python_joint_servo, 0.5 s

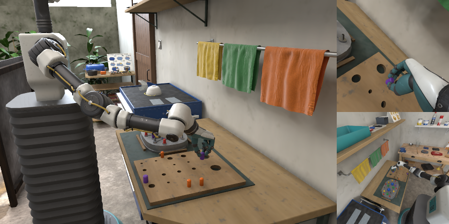R joints 40 39 36 -117 58 122, 588 -467 64, 6 2 -100, 96 27 7, 10, tips 15 35 124, 24 58 125, 6 61 125, -10 40 63, -21 39 57. Torso joints 448. Base. Camera 234 -1315 535, 24 92 -31, 97 -25 -2
arm.servo_j([0.693, 0.672, 0.629, -2.047, 1.005, 2.127])
arm.gripper.move(0.010)
arm.move_thumb(0.015, 0.035, 0.124)
arm.move_index(0.024, 0.058, 0.125)
arm.move_middle(0.006, 0.061, 0.125)
arm.move_ring(-0.010, 0.040, 0.063)
arm.move_little(-0.021, 0.039, 0.057)
torso.move(0.448)
base.move(0.000, 0.000, 0.000)

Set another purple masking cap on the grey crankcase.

arm.servo_j([0.534, 0.587, 1.121, -2.212, 1.138, 2.458])
arm.gripper.move(0.000)
arm.move_thumb(0.016, 0.045, 0.121)
arm.move_index(0.023, 0.052, 0.123)
arm.move_middle(0.006, 0.055, 0.123)
arm.move_ring(-0.009, 0.040, 0.058)
arm.move_little(-0.021, 0.040, 0.053)
